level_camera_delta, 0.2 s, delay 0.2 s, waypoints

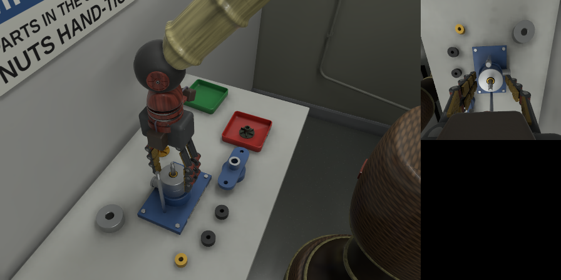R -80 577 437, 0 100 -1, -91 0 42, 74. Camera 670, 0 73 68, 100 0 0

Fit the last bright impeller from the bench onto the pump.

R500479500500500500500
